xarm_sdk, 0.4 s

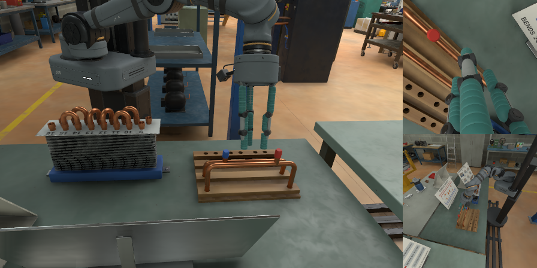R 227 676 160, 31 16 -94, 82 46 35, 38. Base. Camera 773 774 483, -80 -34 -49, -41 91 3
arm.set_servo_cartesian([227.1, 675.9, 159.7, 159.6, 0.9, 119.0])
arm.set_gripper_position(255)
base.move(0.0, 0.0, 0.0)

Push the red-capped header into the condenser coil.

arm.set_servo_cartesian([226.6, 685.3, 140.1, 159.0, 0.3, 119.2])
